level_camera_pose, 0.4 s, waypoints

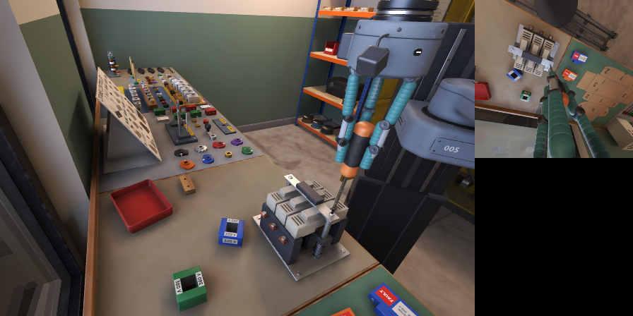R 211 202 341, 1 100 -2, 100 -1 4, 31. Base. Camera 1345, 2 54 84, 100 -4 0
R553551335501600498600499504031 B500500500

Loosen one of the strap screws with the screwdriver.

R553551335502600500557498582020
